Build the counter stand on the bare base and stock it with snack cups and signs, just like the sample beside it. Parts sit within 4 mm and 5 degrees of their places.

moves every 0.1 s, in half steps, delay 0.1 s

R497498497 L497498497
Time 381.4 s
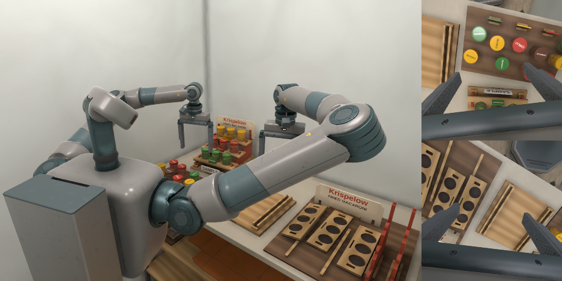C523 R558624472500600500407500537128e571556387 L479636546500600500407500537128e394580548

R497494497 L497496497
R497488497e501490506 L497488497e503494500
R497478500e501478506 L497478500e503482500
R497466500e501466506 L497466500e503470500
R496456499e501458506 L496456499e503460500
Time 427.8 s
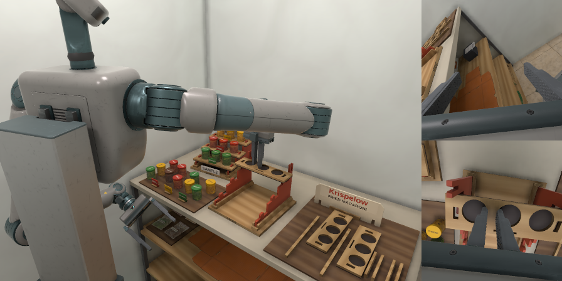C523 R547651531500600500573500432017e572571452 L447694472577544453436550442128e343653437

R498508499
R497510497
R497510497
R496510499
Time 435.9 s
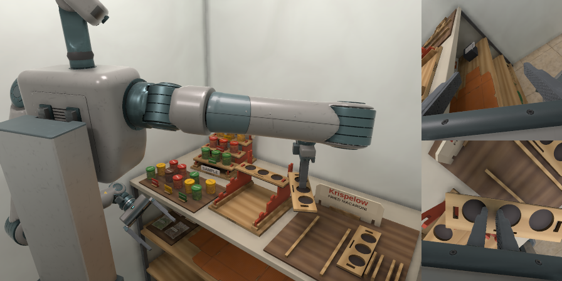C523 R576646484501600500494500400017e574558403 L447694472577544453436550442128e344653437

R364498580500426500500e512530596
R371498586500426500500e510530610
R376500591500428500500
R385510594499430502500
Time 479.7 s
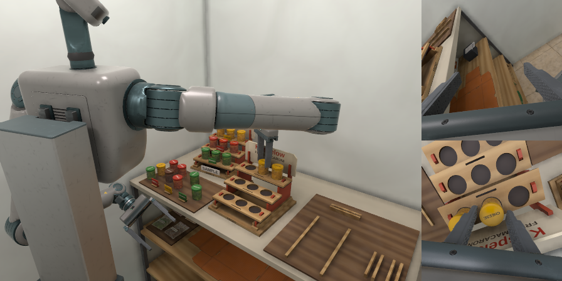C523 R553644525500600500471500596058e575564444 L447694472577544453436550442128e343653437

R496422499e503468497
R496398499e504456501
R498388499e503458499 Le502504501
R497398497
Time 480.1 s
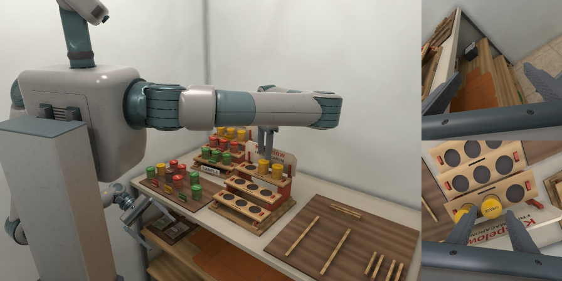C523 R553631526500600500471500596058e575558443 L447694472577544453436550442128e343654437

R497420497
R497452497
R498484499
R498508499
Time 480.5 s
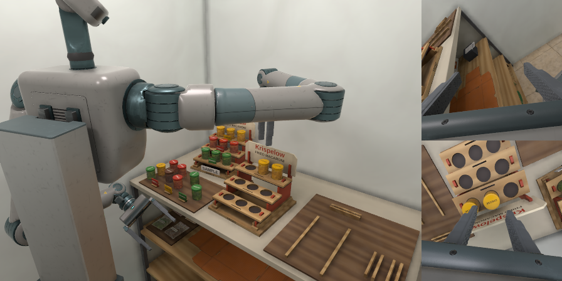C523 R553619525500600500471500596058e575554443 L447694472577544453436550442128e343653437

hold
R497508497
hold
hold
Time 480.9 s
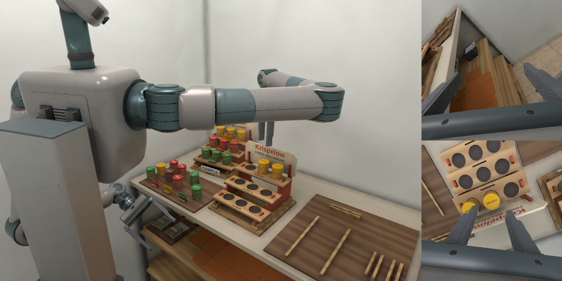C523 R553621525500600500471500596058e575555443 L447694472577544453436550442128e343653437

hold
hold
Re501484504
Re501470503
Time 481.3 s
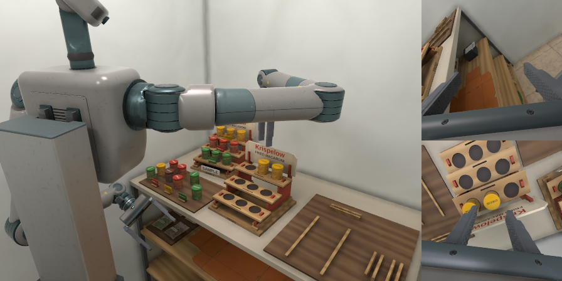C523 R553621525500600500470500596058e575555443 L447694472577544453436550442128e343653437

Re499458504 Le501496503
Re499458504
R496498499e498456506 Le502504501
Re496454505
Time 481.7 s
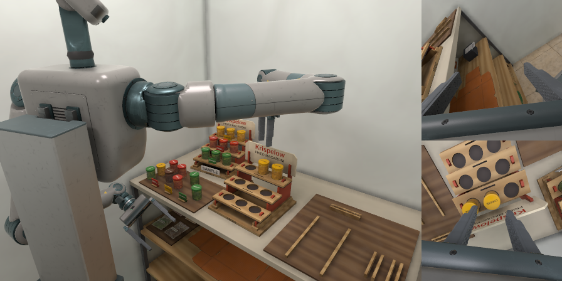C523 R553621525500600500471500596058e575547444 L447694472577544453436550442128e343652437

Re496456507
Re494452505
Re493452508
R496498499e491450508
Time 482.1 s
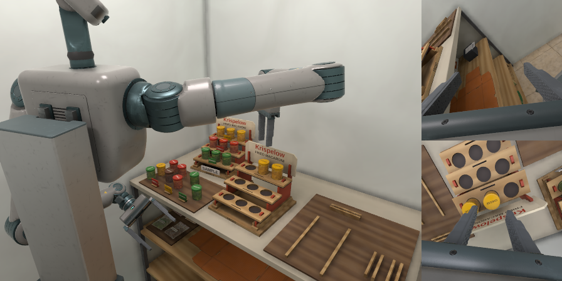C523 R553621525500600500471500596058e574539444 L447694472577544453436550442128e344653437

Re493464508
hold
hold
hold
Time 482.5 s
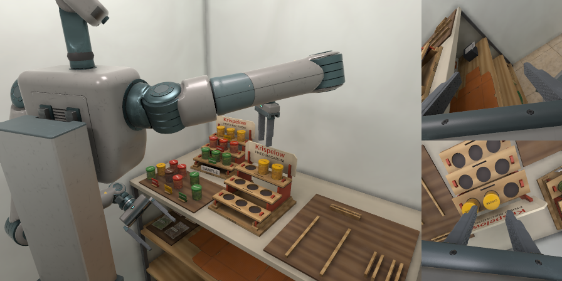C523 R553621525500600500471500596058e574534445 L447694472577544453436550442128e344653437

R487488502
R472480510500502500500
R440484523500504500500
R412500535500508500500
R390520545500508500500e475490587
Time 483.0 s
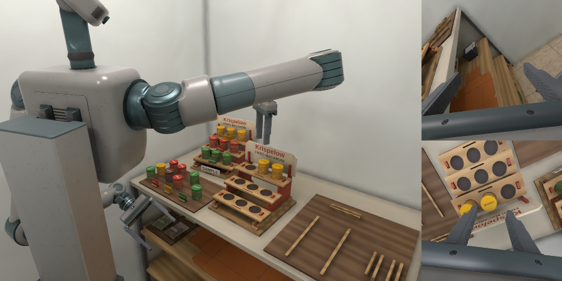C523 R547619528500600500472500596058e572533451 L447694472577544453436550442128e344653437

R382532551500510500500e467490601
R380538551500510500500
R378542550500510500500
R378542548500510500500
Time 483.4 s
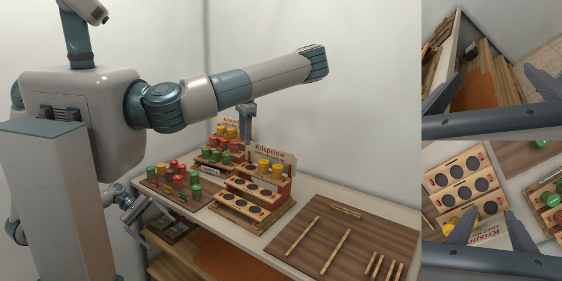C523 R528624537500600499478501598058e566532469 L447694472577544453436550442128e344653437

R378544550502510501500e445514609
R380544551502510501500e440516607
R380544551502510501500e434520605
R380542551500510500500e428526603
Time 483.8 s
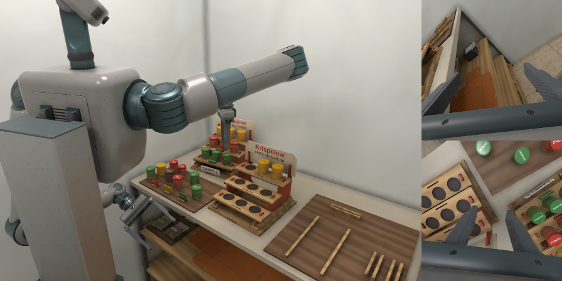C523 R507632546500600500484501599058e556534488 L447694472577544453436550442128e344653437

R380542551500510500500e423530600
R378544550502510501500e419530594
R380544551502512501500e414530589
R380544549502512501500
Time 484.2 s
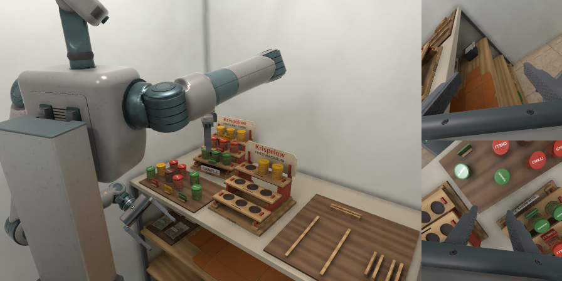C523 R487640555500600499490501599058e541539505 L447694472577544453436550442128e344653437

R380544549502510501500
R380544549502510501500
R380544551502510501500
R382544551502510501500
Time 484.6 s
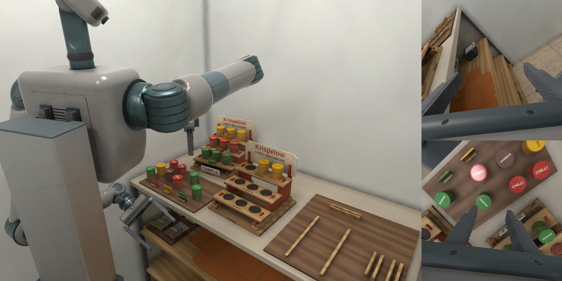C523 R466648564500600499497501600058e524547519 L447694472577544453436550442128e344653437

R382544549502510501500e386544559
R382544549502510501500
R384544550502510501500
R392546544502510501500
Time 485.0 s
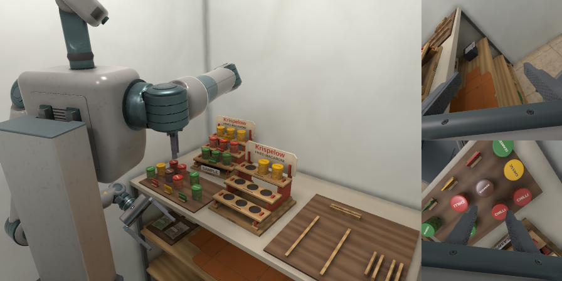C523 R446656573501600499503501600058e504555528 L447694472577544453436550442128e344653437

R404544539502508501500
R430540529502506501500
R455532517
R479518508
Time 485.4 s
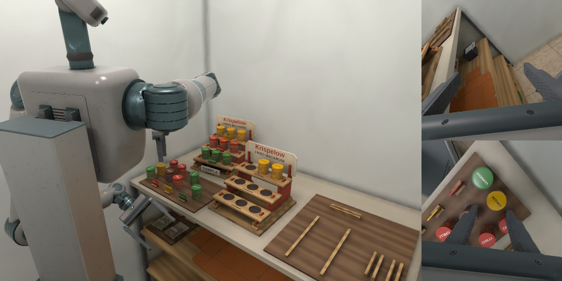C523 R430664580500600499508501600058e489563532 L447694472577544453436550442128e344653437

hold
hold
hold
hold
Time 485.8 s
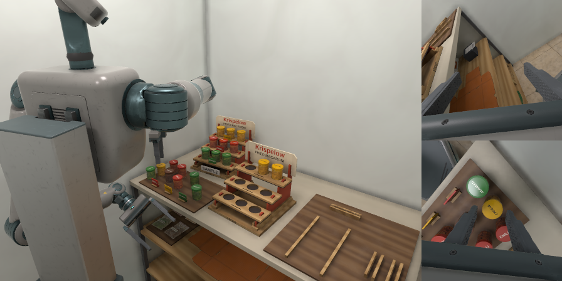C523 R428666581500600500508500600058e488564532 L447694472577544453436550442128e343653437

hold
R503498497
R505498497
hold
hold
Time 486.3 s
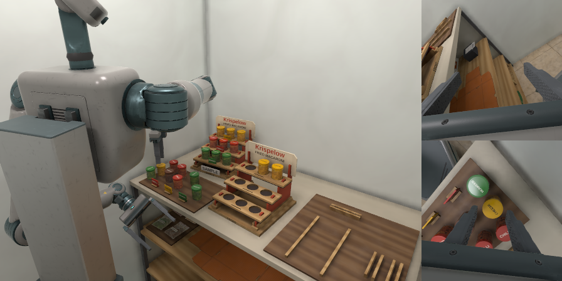C523 R429666581500600500508500600058e488564532 L447694472577544453436550442128e344653437

hold
R501510498
R500522500
R500538500
R501544498
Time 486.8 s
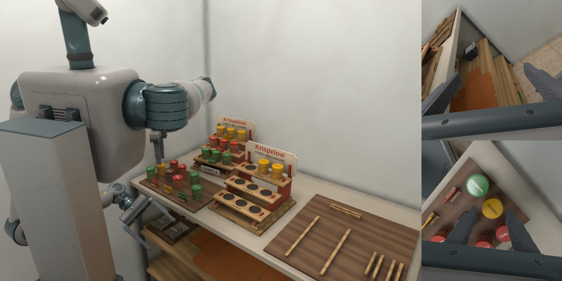C523 R429668581500600500508500600058e487566531 L447694472577544453436550442128e344653437

R501540498500502500500
R501530498
R501516498
hold
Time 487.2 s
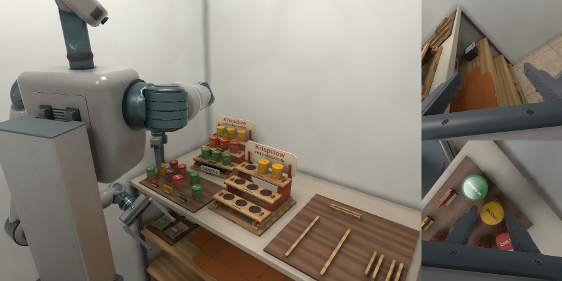C523 R429675581500600499509501600058e486571531 L447694472577544453436550442128e344653437

hold
hold
R501498498500500500485
hold
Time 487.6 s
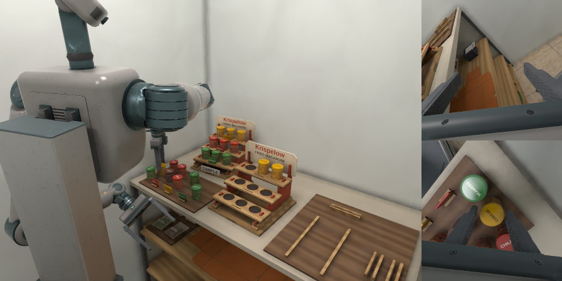C523 R429676581500600500509500600047e486571531 L447694472577544453436550442128e344653437

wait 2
R501490496502500501495
R501474496
R505446497500498500500
R510414495500496500500
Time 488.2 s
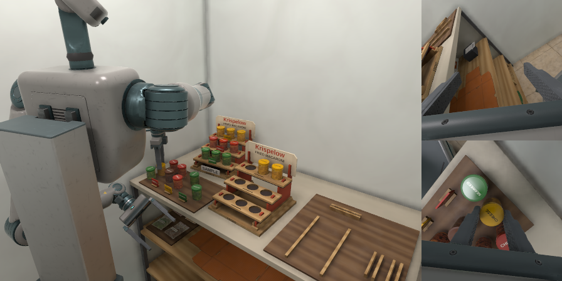C523 R429674581500600500509500600047e487568531 L447694472577544453436550442128e344653437

R523394488500490500500
R541384481500484500500
R568392471498474499500e580418485
R589412463498464499500e596430473
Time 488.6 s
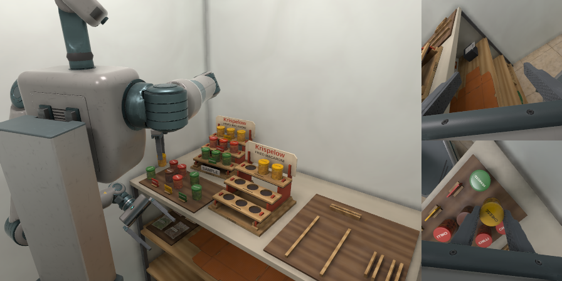C523 R433656580500600501502499600047e497555530 L447694472577544453436550442128e343653437

R606438455497458501500e605446465
R613462453497454501500 Le501502503
R615476452498454499500
R615484452500452500500
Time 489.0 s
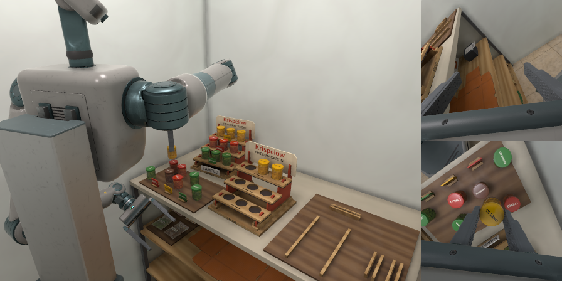C523 R451646573500600500477500597047e516547523 L447694472577544453436550442128e344653437

R613486451501452498500
R615486452500452500500e597482438
R613488451498454499500
R615488454498454499500
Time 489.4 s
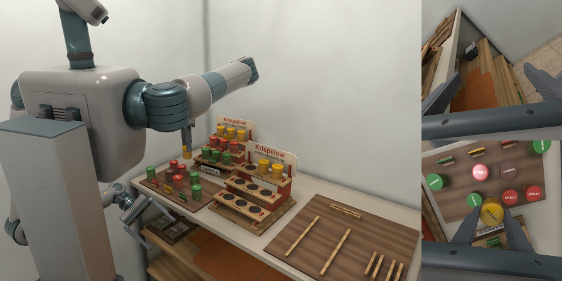C523 R471644565500600501450499587047e534543512 L447694472577544453436550442128e343653437

R613488453499454497500
R613486453501454498500
R613486451501454498500e574486422
R613486451500452500500
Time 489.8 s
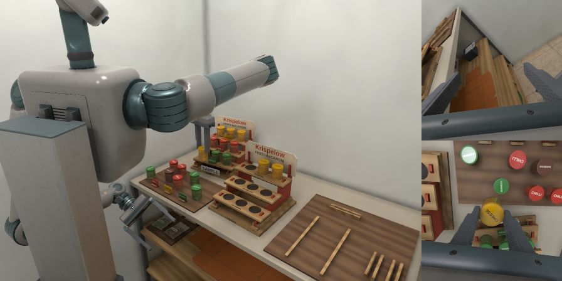C523 R491642557500600501428500569047e548542499 L447694472577544453436550442128e343653437

R613486453498452499500
R613486453498452499500
R613488453499454497500
R613488453501454498500e551496415
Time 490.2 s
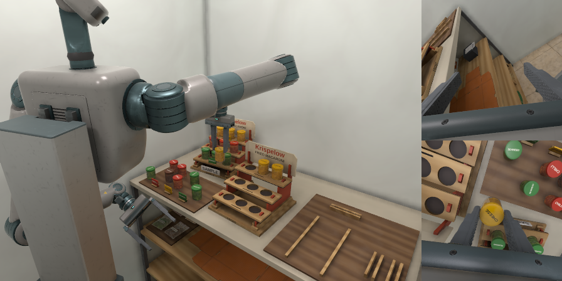C523 R511640549500600500411500546047e560541483 L447694472577544453436550442128e344653437

R610488455501454498500
R608490456501454498500
R597496459499458497500
R582502465499464497500
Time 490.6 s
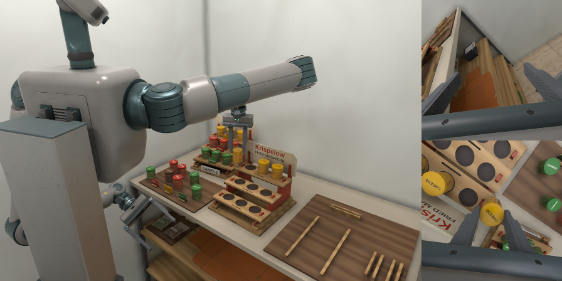C523 R531638541500600501402500520047e568541468 L447694472577544453436550442128e344653437

R558508476501474498500
R532516485
R513516493500494500500
hold
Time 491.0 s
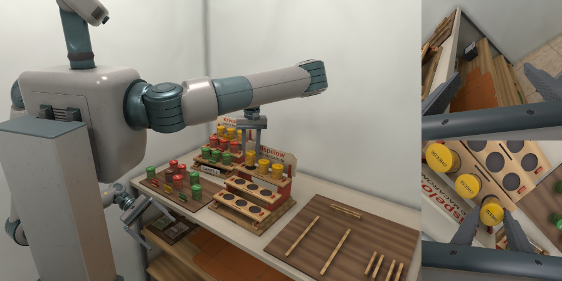C523 R541640537500600501400500506047e570543463 L447694472577544453436550442128e343653437

hold
hold
hold
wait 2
R496498499
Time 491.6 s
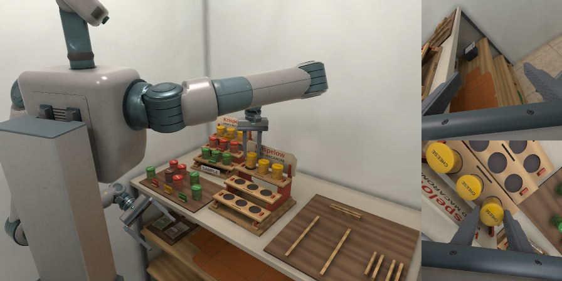C523 R541641537500600500400500505047e570543463 L447694472577544453436550442128e343653437

R494498500
hold
hold
R496496499
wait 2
R496500499
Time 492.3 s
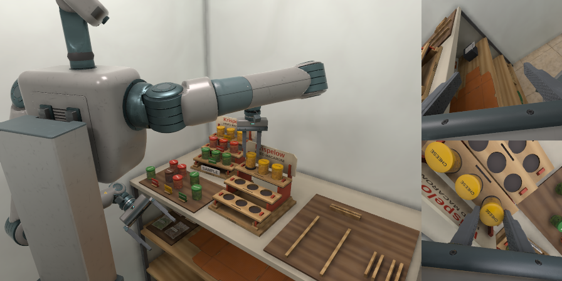C523 R540641537500600500400500505047e570543463 L447694472577544453436550442128e343653437

R498504499
R498506499
R498508499e498500506
R496508499e498498508
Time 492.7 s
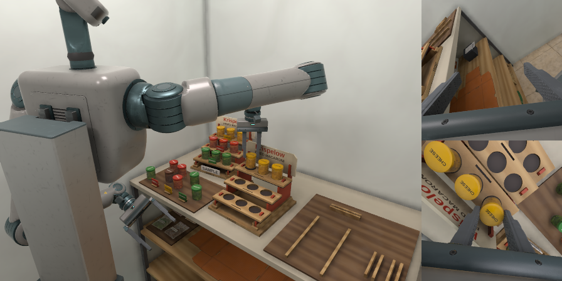C523 R541643537500600500400500505047e570544463 L447694472577544453436550442128e343653437

R497510497
R497510497
R497510497
R496506499
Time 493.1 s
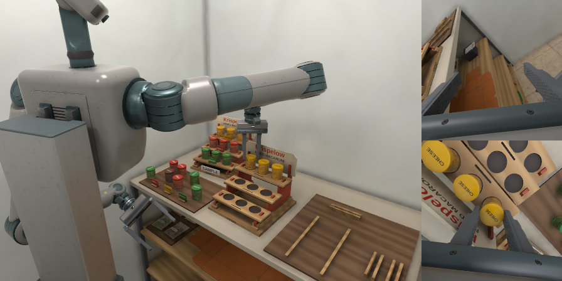C523 R540645537500600500400500505047e570544464 L447694472577544453436550442128e344652437

hold
R498500499
hold
hold
R498498499500500500511
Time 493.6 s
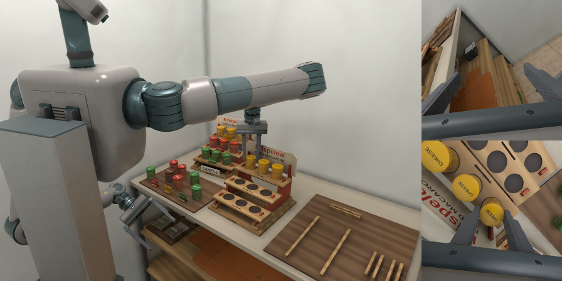C523 R540645537500600500400500505047e570544464 L447694472577544453436550442128e344652437

R498496499
R496492499
R497486497
R497474497
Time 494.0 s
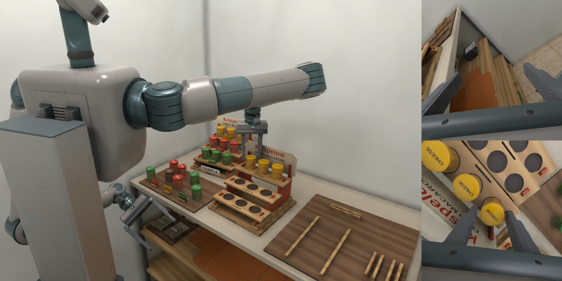C523 R540644537500600500400500505058e570544464 L447694472577544453436550442128e344652437

R494464498
R483458501500502500500
R463462503500506500500
R432478508500512500500
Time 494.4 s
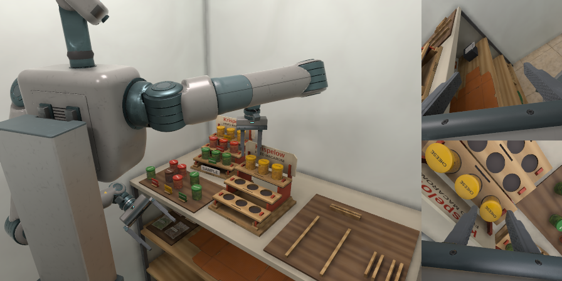C523 R538638537500600500400500507058e570541464 L447694472577544453436550442128e344652437

R402496512500518500500e474492557
R383514514498522499500e467496572
R374524515500524500500e460502582
R373528517500524500500
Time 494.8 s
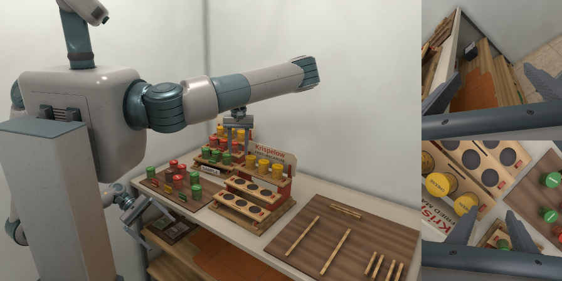C523 R521640540501600500402501519058e565540475 L447694472577544453436550442128e343653437

R374534515500524500500
R374534514500524500500
R372534515499524502500
R372534515501524503500e436526585
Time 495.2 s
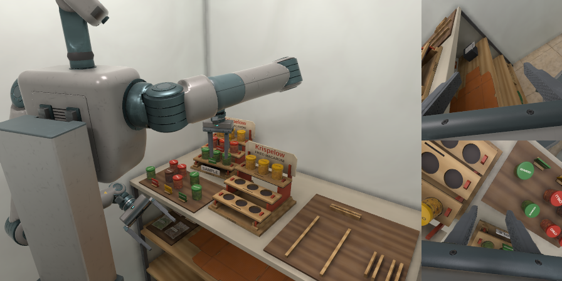C523 R499646543501600500406501533058e555544490 L447694472577544453436550442128e344653437

R372536515501524503500
R374534515502524501500
R374536514500524500500
R376540514500524500500
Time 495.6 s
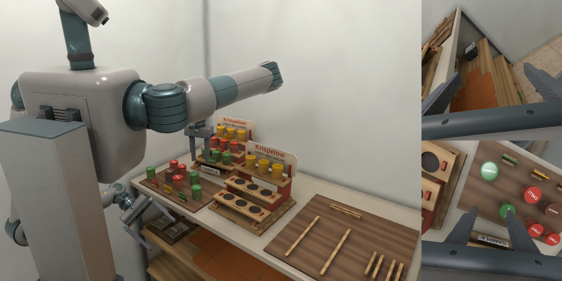C523 R477652546500600500411501546058e542549505 L447694472577544453436550442128e344653437

R381544513500524500500e414544570
R393546513502520501500e419544559 Le501498503
R411548510501518503500e429540547
R440548504e451544529
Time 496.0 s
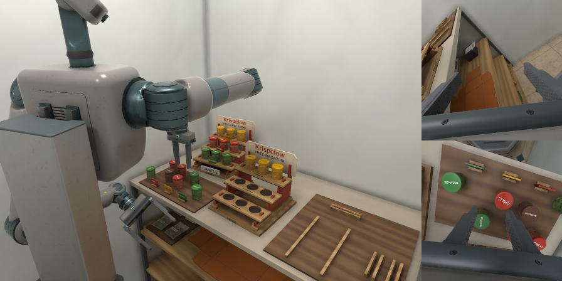C523 R458661548500600500418501557058e528557516 L447695472577544453436550442128e344653437

R465536504502506501500e470534516
R485522500e486524506
R494510498500502500500e495508503
R499502497
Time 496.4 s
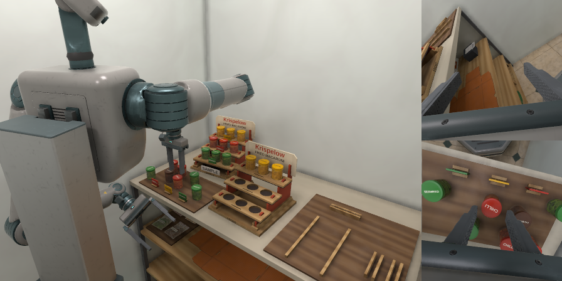C523 R454666549500600500420500560058e524561519 L447694472577544453436550442128e344653437

hold
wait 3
R501498498
R503498497
hold
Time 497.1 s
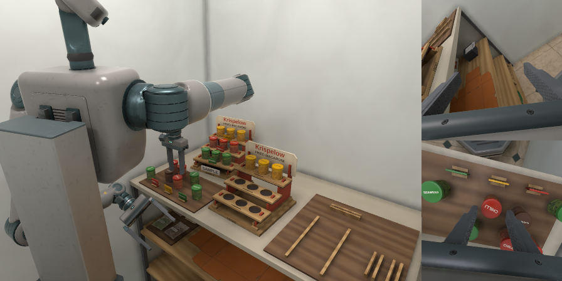C523 R454666549500600499420500560058e524561519 L447694472577544453436550442128e344653437

hold
hold
hold
R499510497
R499524497
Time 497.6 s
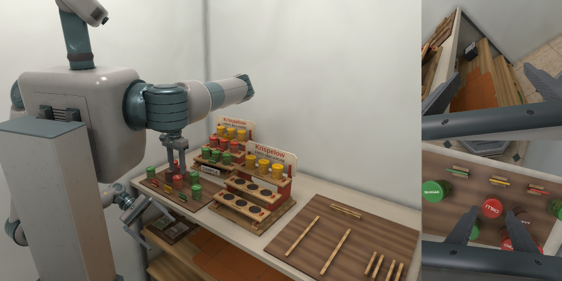C523 R454666549500600499420500560058e524561519 L447694472577544453436550442128e344653437

R499538497
R499546497
R499542497
R499532497502500501500
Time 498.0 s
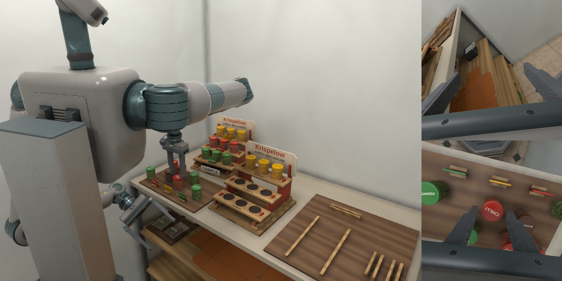C523 R454673549500600499420501560058e523566519 L447694472577544453436550442128e344653437

R499518497
hold
hold
hold
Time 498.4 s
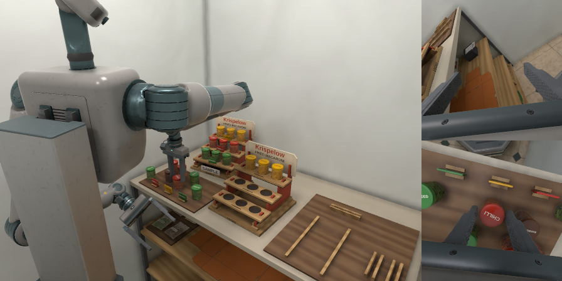C523 R454676549500600500420500560058e523568518 L447694472577544453436550442128e344653437

R500498500500500500485
hold
hold
R499498497
